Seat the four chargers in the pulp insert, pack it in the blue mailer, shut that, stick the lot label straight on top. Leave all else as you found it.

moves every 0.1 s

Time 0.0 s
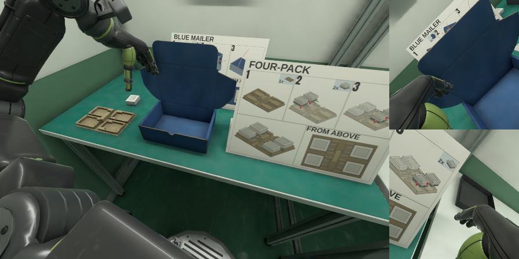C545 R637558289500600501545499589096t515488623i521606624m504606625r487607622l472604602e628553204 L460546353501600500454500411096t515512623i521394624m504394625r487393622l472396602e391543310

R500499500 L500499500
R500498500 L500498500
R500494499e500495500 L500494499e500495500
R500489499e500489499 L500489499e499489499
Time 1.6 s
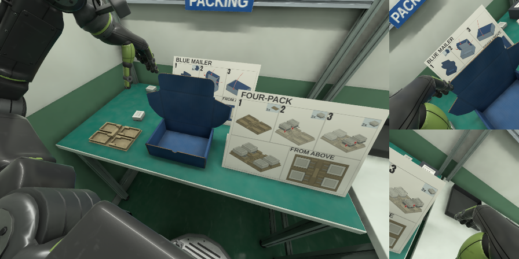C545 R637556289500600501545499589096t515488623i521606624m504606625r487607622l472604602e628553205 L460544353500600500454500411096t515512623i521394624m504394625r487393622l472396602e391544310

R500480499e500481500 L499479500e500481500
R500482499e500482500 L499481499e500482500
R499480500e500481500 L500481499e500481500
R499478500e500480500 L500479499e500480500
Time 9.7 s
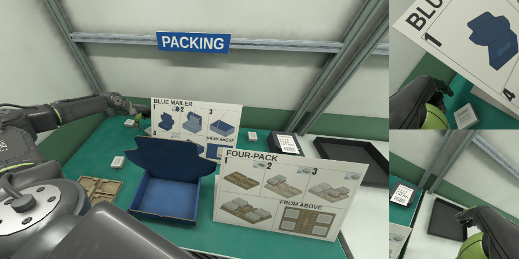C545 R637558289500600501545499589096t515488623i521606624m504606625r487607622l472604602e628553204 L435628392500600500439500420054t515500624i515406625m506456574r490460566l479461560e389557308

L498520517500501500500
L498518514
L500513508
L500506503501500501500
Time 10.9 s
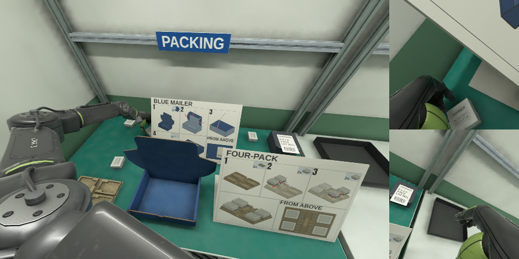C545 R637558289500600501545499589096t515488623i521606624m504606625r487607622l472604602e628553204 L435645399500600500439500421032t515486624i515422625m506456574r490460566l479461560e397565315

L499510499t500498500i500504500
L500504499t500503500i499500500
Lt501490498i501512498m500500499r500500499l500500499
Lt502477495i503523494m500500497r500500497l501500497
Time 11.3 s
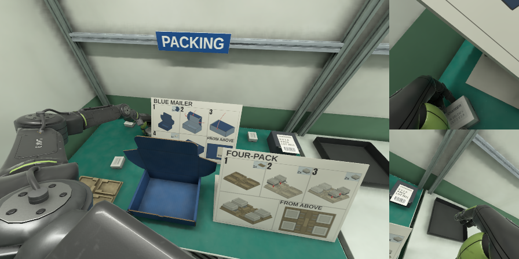C545 R637558289500600501545499589096t515488623i521606624m504606625r487607622l472604602e628553204 L434648399500600500439500421028t515484624i515426625m506457574r490460566l479461560e398566316

Lt502471493i504528492
Lt502475495i503524494m500500497r500500497l501499497
Lt501476495i502523494m500500497r500500497l501500497
Lt501479496i501520495m500500497l500500498
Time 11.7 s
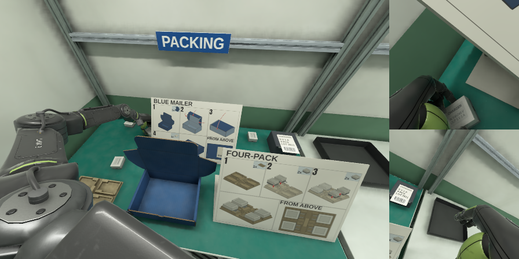C545 R637558289500600501545499589096t515488623i521606624m504606625r487607622l472604602e628553204 L434648399500600500439500421026t516482624i516427625m506456570r490460562l479460556e398566315

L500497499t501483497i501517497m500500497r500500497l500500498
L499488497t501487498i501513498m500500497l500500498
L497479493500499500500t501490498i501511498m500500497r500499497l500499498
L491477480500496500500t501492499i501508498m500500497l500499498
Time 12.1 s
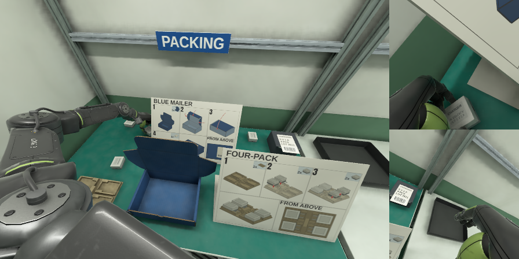C545 R637558289500600501545499589096t515488623i521606624m504606625r487607622l472604602e628553203 L434643397500600500439500421026t515483624i515427625m506456566r490460559l479460553e395564314

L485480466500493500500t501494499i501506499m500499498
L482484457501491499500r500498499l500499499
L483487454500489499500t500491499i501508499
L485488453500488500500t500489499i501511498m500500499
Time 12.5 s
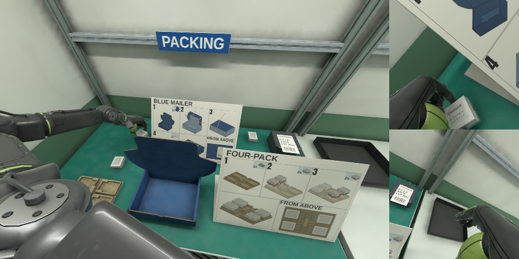C545 R637558289500600501545499589096t515488623i521606624m504606625r487607622l472604602e628553204 L426637381500600501450500413027t516483624i515426625m506455564r490458557l478459552e383555299

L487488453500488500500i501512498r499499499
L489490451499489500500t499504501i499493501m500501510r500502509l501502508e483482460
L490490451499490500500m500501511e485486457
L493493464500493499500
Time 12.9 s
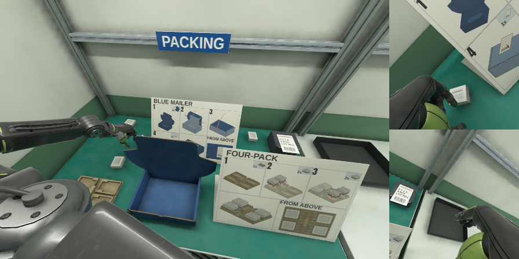C545 R637558289500600501545499589096t515488623i521606624m504606625r487607622l472604602e628553204 L421633361499600500465500406020t515478624i515429625m506457572r490459564l479461558e375547282

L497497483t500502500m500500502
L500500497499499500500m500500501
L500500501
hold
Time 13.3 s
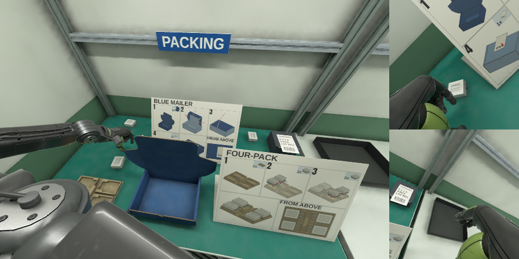C545 R637558289500600501545499589096t515488623i521606624m504606625r487607622l472604602e628553204 L420632357500600500468500405024t515480624i515426625m506457574r490459566l479461560e374546278

hold
hold
L501497505500503500500t500511500i500489500
L502496514500507500500t500520500i500481500
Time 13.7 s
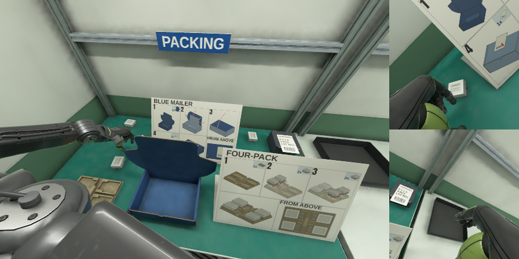C545 R637558289500600501545499589096t515488623i521606624m504606625r487607622l472604602e628553204 L420632358500600500467500406027t515482624i515424625m506457575r490459566l479461560e375546279

L505501523500511500500i500483500
L506507528500513500500
L507507528500515500500
L508504526500516500500
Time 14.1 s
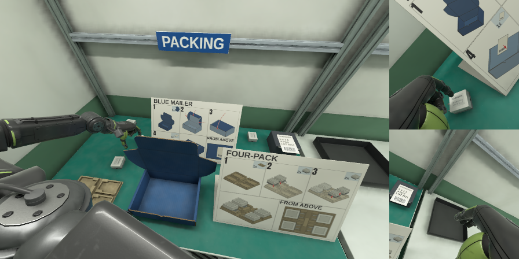C545 R637558289500600501545499589096t515488623i521606624m504606625r487607622l472604602e628553204 L423634369500600499450500414053t515500624i515407625m506457575r490459566l479461560e378550289

L508501525500515500500
L507500524501513500500
L505503519501511500500
L503506512500508500500
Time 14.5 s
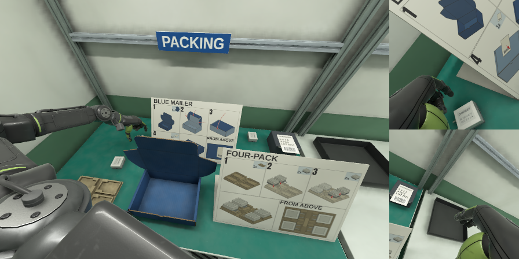C545 R637558289500600501545499589096t515488623i521606624m504606625r487607622l472604602e628553204 L426635379500600500434500425053t515500624i515407625m506457575r490459566l479461560e383554299

L501505505500504500500
hold
hold
hold
